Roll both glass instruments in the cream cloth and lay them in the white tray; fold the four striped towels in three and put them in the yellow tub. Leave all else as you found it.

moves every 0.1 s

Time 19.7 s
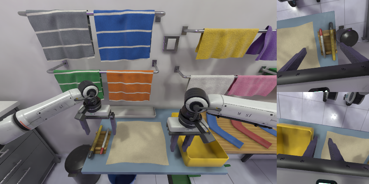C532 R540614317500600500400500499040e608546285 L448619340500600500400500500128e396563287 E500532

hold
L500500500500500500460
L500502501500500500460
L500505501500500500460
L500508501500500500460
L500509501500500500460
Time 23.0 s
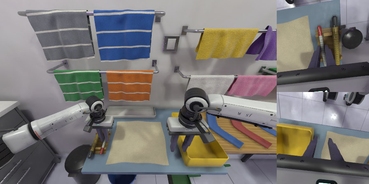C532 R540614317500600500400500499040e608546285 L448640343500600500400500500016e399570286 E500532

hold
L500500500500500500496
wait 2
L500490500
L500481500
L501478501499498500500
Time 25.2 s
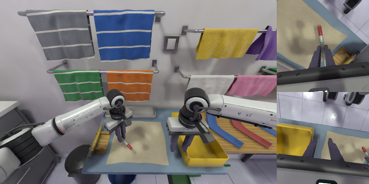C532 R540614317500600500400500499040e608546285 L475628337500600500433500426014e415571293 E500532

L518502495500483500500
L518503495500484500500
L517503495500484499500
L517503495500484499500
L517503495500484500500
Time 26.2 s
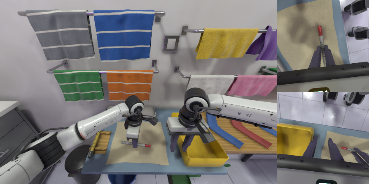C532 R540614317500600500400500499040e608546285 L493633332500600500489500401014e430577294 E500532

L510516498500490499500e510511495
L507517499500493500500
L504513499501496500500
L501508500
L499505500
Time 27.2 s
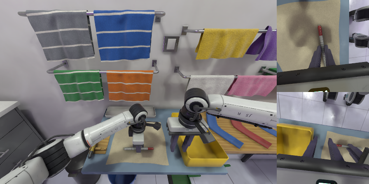C532 R540614317500600500400500499040e608546285 L497642332501600500501500400014e433581292 E500532

hold
hold
hold
L500500500499500500510
hold
hold
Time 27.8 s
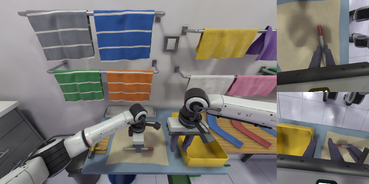C532 R540614317500600500400500499040e608546285 L497642332501600499501499400014e433581292 E500532

hold
hold
hold
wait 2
R499501500500501500494 L500491500
R498502500 L500482500501501501510
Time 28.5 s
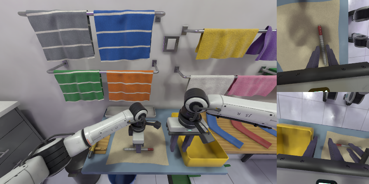C532 R540615317500600500400500500040e608546285 L497639332500600500500500400024e433581292 E500532

R497504500 L499480500501502501500
R496505500 L498484499500505500500
R495505500 L496490498500510500500
R494504500 L493496498500514500500
R494504500 L490498497500516500500
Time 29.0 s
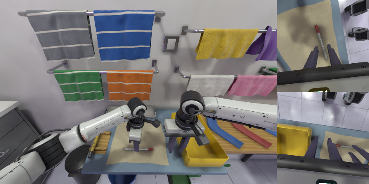C532 R538617317500600500400500500034e607547286 L495633331500600501486501401034e431577294 E500532

R495504500 L487498496500516500500
R495504500 L485499496500516500500
R495504500 L484499495500516501500e484501497
R495504500 L482499495500516501500
R494504500 L482500494499516500500
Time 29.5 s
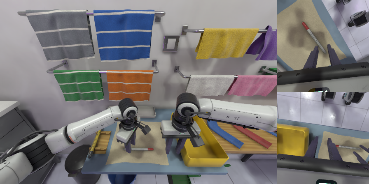C532 R535619317500600500400500500034e604548288 L486632328500600501454501411034e422577292 E500532

R494504500 L482500495499516500500
R495505500 L484500495500516500500
R495505500 L486500495500516500500
R495505500 L488500494500516500500
R494506500 L490500495500516500500
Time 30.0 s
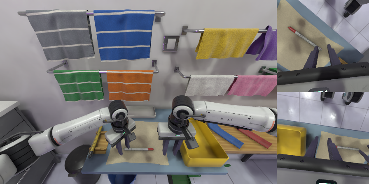C532 R532622317500600500400500500034e602550290 L478632325501600501429501430034e412575290 E500532

R494506500 L491500495500516501500
R494506500 L491501495499516501500
R493506500 L491501494499516500500
R493506500 L492501494500516500500
R493506500 L492502494500516500500
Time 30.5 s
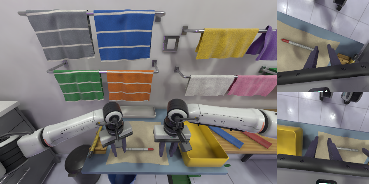C532 R528625316500600500400500500034e599551291 L474633322500600500412500452034e407574289 E500532

R493508500 L493502494500516500500
R494509500 L493503495500516500500
R494510500 L494503495500516500500
R494511500 L495504495500516500500e495502496
R495512500 L497505495500516500500
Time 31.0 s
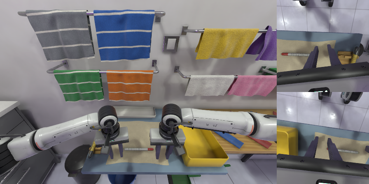C532 R525631316500600500400500500034e596554293 L470635319501600500401501484034e402573287 E500532

R496514500 L497506495500515500500
R496517500 L498509496500512501500
R497519500 L499512497500508500500
R498520500e496506501 L501515499
R499519501 L500515499
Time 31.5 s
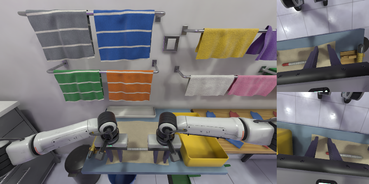C532 R523640316500600500400500500034e593558293 L469641317501600500400501500034e401575285 E500532

R500511501 L500509499
L500503500
hold
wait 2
R500501500 L500501500
R500503500
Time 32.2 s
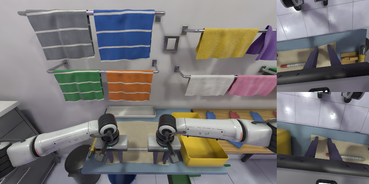C532 R523642317500600500400500500034e593559293 L469642317501600500400501500034e401576285 E500532

R500503500 L500502500
R499503499500500500494 L500502500500500500494
L501501500
R498503499499500500490 L503501500500500500488
R497503499499500500490 L503501500
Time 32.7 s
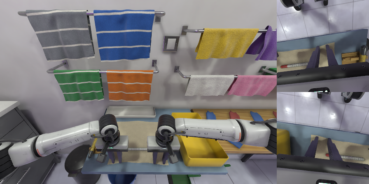C532 R522643317500600500400500500029e592560294 L470643317501600501400501500023e402576285 E500532

R497503500500500500490 L503501500500500500492
R498503500500500500490 L503502500
R497503499500500500490 L503502500499500500495
R497503499500500500496 L502502500
R497503499499500500493 L502502500500500500497
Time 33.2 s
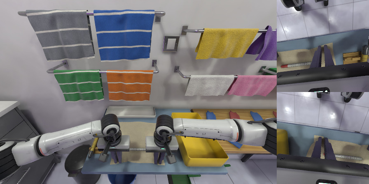C532 R521643317500600500400500500011e591560294 L471643317500600500400500500011e403576286 E500532

R498503500 L503502500
R498504500500500500495 L503502500500500500495
R497503500 L503502500
R497503499 L503502500
hold
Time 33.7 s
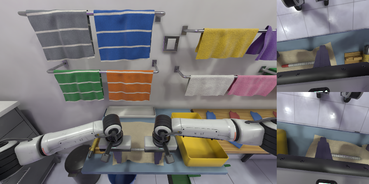C532 R519643317500600500400500500000e590560295 L473643317500600500400500500000e404576286 E500532

hold
hold
hold
L500501500
L500500500
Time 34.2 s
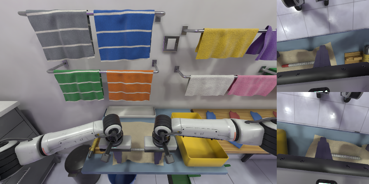C532 R519643317500600500400500500000e590560295 L473643317500600500400500500000e405576286 E500532

L500498500
L500496501
hold
L501498502500500500538
hold
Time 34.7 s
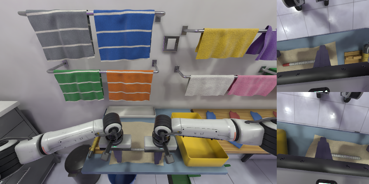C532 R519643317500600500400500500000e590560295 L473642318500600500400500500000e405576287 E500532

L501499502
L501501502
L500503501
L500503500
L500503500
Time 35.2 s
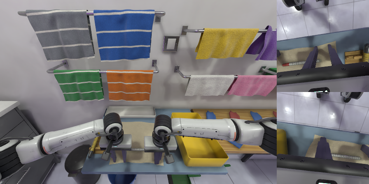C532 R519643317500600500400500500000e590560295 L473642318500600500400500500038e405576287 E500532

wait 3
L500501500
L500502500
L500503500
L500504500
hold
hold
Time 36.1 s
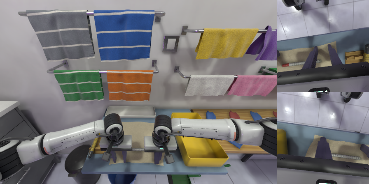C532 R519643317500600500400500500000e589560295 L473643318500600500400500500038e405576287 E500532

hold
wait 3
L500504500499501500494
hold
L500504500500500500500
hold
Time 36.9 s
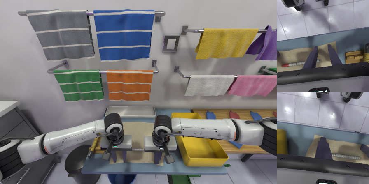C532 R519643317500600500400500500000e590560295 L474643318500600500400500500033e406576287 E500532

hold
hold
L500503500500500500495
L500504500
hold
hold
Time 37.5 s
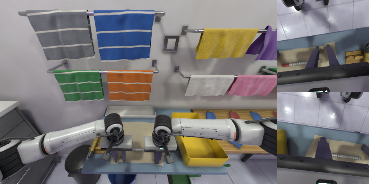C532 R519643317500600500400500500000e590560295 L474643318500600500400500500028e406576287 E500532

L501504500500500500495
hold
hold
hold
L501504500499500499495
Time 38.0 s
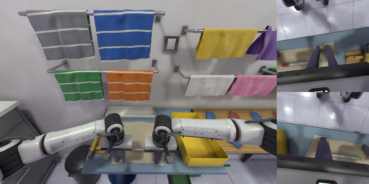C532 R519643317500600500400500500000e590560295 L474643319500600500400500500018e406576287 E500532

hold
hold
hold
L500503499500500500495
L501503499
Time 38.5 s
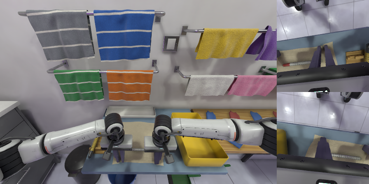C532 R519643317500600500400500500000e590560295 L474643318500600500400500500013e406576287 E500532

L501504500
hold
L500504500500500500496
L501504500
hold
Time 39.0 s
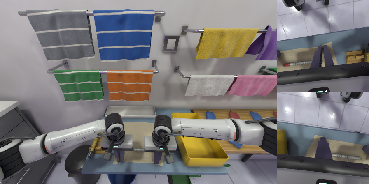C532 R519643317500600500400500500000e590560295 L474643319500600500400500500009e406576288 E500532

hold
L500503499500500500497
hold
L501504499500500500504
hold
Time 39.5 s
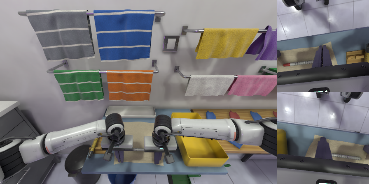C532 R519643317500600500400500500000e590560295 L475643319500600501400500500004e406576288 E500532

L501504499499500500495
hold
hold
hold
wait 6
R500501500 L500502500
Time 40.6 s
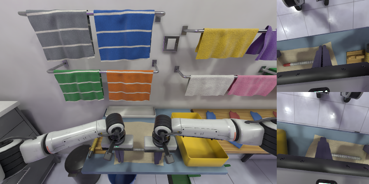C532 R519643317500600500400500500000e590560295 L475643318500600500400500500002e407576288 E500532

R500499500 L500499500500500499500
R500495501499499500500 L500495500
R500491502 L500491501
R500490503 L500490503
R500491504 L500491504
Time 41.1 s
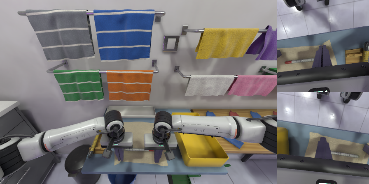C532 R519639317500600499400500499000e590558295 L475639319501600500400501500002e406575288 E500532

R500492504 L500493503
R500495504 L500495503
R500498502
L500499501
hold
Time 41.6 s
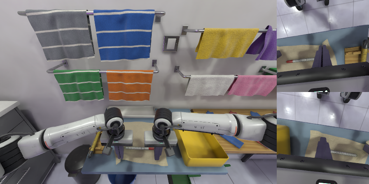C532 R519637319500600499400500499000e589557295 L475637320501600500400501500002e406574289 E500532

hold
R501501499500500501540
R503501498
R505502498
R505504498
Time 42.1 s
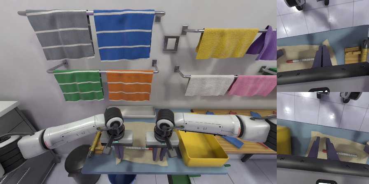C532 R521638318499600500400499499034e591557294 L475637320501600500400501500002e406574289 E500532

R505505498
R505506498
R504507499
R502507499
R501506500
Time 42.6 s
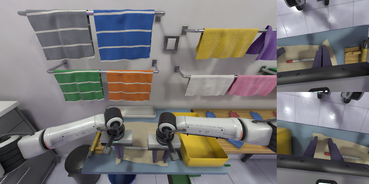C532 R523641317499600499400499499040e593559293 L475637320501600500400501500002e406574289 E500532

R500505500
hold
hold
R500500500
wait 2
R500502500
R500503500
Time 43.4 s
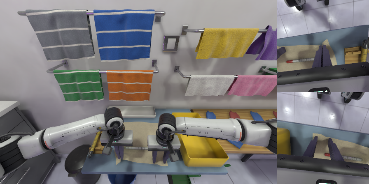C532 R523642317499600499400499499040e593559293 L475637320501600500400501500002e406574289 E500532

R500503500
R500503500
hold
R500504500
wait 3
R500503500500500500493
R499503500
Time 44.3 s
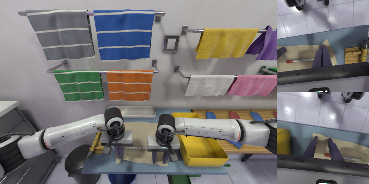C532 R523643317500600500400500500040e592560294 L475637320501600500400501500002e406574289 E500532

R499504500500500501490
R499504500
R499503499500500500493
R498504499
R498504499500500500495
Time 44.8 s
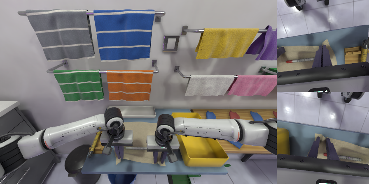C532 R522643318500600500400500499019e592560294 L475637320501600500400501500002e406574289 E500532

hold
R499504499500500500495
hold
R499504499499500500495
hold
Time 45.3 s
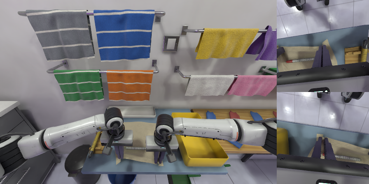C532 R521643318500600500400500499011e591560294 L475637320501600500400501500002e406574289 E500532

R499504500500501500496
hold
R499504499500500500500
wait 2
R500505499
hold
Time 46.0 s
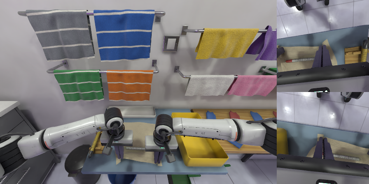C532 R520643318500600500400500500004e590560294 L475637320501600500400501500002e406574289 E500532

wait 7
R500500500
hold
R500501501500500500495
hold
hold
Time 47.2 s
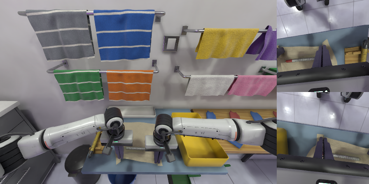C532 R520643318500600500400500500003e590560294 L475637320501600500400501500002e406574289 E500532

R500500500500500500510
R501500500500500500507
hold
hold
R500501500
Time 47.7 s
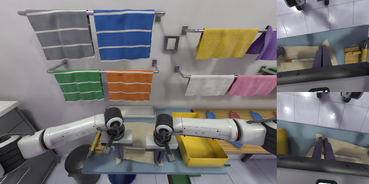C532 R520643318500600500400500500009e590560294 L475637320501600500400501500002e406574289 E500532

hold
R500500500500500500495
hold
R500501500
hold
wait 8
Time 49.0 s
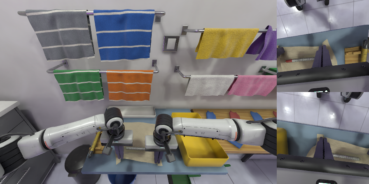C532 R520643318500600500400500500002e590560294 L475637320501600500400501500002e406574289 E500532

hold
hold
hold
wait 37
R500500500
R501499500
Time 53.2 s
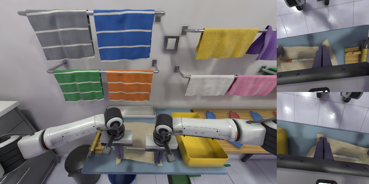C532 R520643318500600500400500500002e590560294 L475637320501600500400501500002e406574289 E500532

R501495501 L500500501500499501500
R500491503
R500489505499500500500 L500499502
R500490506498500500500 L500498502498500500500
R500491508497500499500 L500495505497500500500
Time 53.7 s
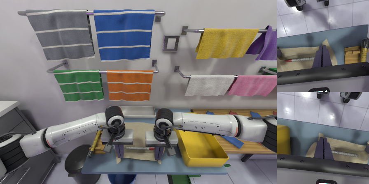C532 R520638320500600498400500500002e590558295 L475637321500600498400500499002e407573289 E500532

R500492510496500499500 L500493507496500500500
R500494511496500500500 L500494509496500500500
R500496511495500500500 L500495510495500500500
R500497511495500500500 L500496511495500500500
R500497511495500500500 L500497511495500500500
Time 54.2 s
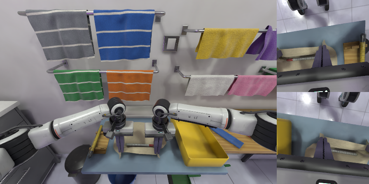C532 R520635326500599489400500500002e586557297 L475634326500599489400500499002e412571292 E500532

R500498511495500500500 L500499511495500501500
R500499511495500500500 L500499511495500501500
R500501511495500500500 L500501511495500500500
R500503511495500500500 L500502512496500500500
R500504511496500500500 L500504511496500500500
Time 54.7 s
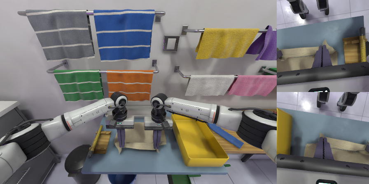C532 R520635332500598479400500500002e579557299 L475634333500598479400500499002e419569295 E500532

R501505511496500500500 L500505511496500500500
R500505511496500500500 L500505510496500500500
R500506510496500500500 L500505510496500500500
R500506509496500500500 L500506509496500500500
R500506508497500500500 L500506508497500500500
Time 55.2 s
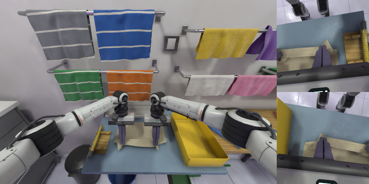C532 R520638337500596471400500500002e569559301 L475637338500596471400500499002e428567298 E500532

R500505506498500500500 L500505507498500501500
R500504504 L500504505
R500502502499500499500 L500502502500500500500
hold
hold
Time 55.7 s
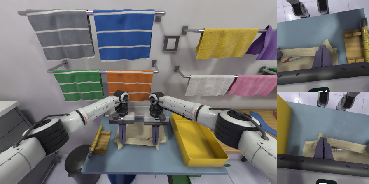C532 R520640339500595469400500500002e565560301 L475638339500595470400500499002e432566298 E500532

L500501500499500500500
hold
hold
hold
R500497499501500500500 L499498499501500500500
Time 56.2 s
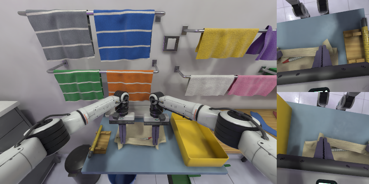C532 R520640338501595469400500500002e565560301 L475638339500595469400500500002e433566298 E500532

R500494499502500501500 L499495498502500500500
R500491498503500501500 L500493496503500500500
R501489496503500500500 L500492495503500500500
R500491494503500500500 L500493494503500500500
R500493493504500500500 L500494492503500500500
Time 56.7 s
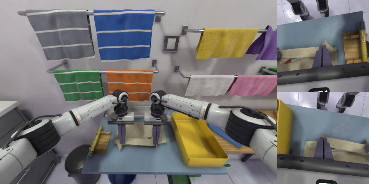C532 R520635336500597475400500500002e572558301 L475635337500597475400500500002e426567298 E500532

R500496492505500500500 L500496491504500500500
R500497490505500500500 L500497490505500500500
R500498488505500500500 L499499488505500500500
R500499487505500500500 L499499487505500500500
R500500486504500500500 L500500487505500500500
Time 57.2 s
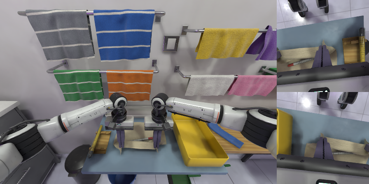C532 R520634330500599485400500499002e581556299 L475634331500599485400500500002e417568295 E500532

R500500487505500500500 L500500487505500500500
R501501488505500500500 L500500488504500500500
R500502488504500500500 L500501488504500500500
R500504489503500500500 L500504488504500500500
R500505489503500500500 L499506489503500500500
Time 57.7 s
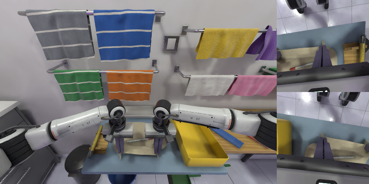C532 R520635324500600493400500499002e587556297 L475635324500600494400500500002e410570292 E500532

R500506489503500500500 L500506489503500500500
R500507488503500500500 L500507489503500500500
R501507488503500500500 L500507489503500500500
R500506489503500500500 L500506490503500500500
R500506488 L500506489
